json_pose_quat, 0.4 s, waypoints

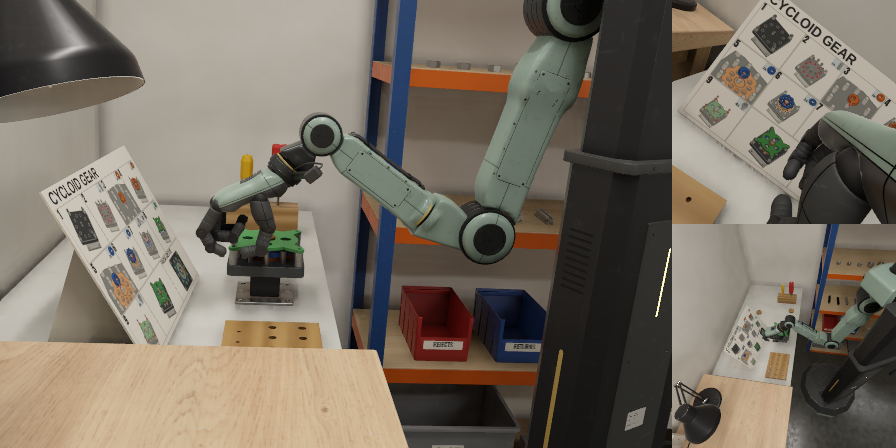R 299 491 115, 0 9 -100, 44 89 8, 9, tips 22 36 128, 24 77 131, 8 52 90, -13 48 79. Base. Camera -734 949 487, 81 -52 -26, -52 -85 7
{"arm": {"position": [0.299, 0.491, 0.115], "rotation": [0.011, -0.226, -0.973, -0.043], "gripper": 0.009, "thumb": [0.022, 0.036, 0.128], "index": [0.024, 0.077, 0.131], "middle": [0.008, 0.052, 0.090], "ring": [-0.013, 0.048, 0.079]}, "base": [0.000, 0.000, 0.000]}

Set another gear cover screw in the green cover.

{"arm": {"position": [0.163, 0.544, 0.046], "rotation": [-0.010, -0.228, -0.973, -0.032], "index": [0.023, 0.077, 0.131]}, "base": [0.000, 0.000, -0.001]}
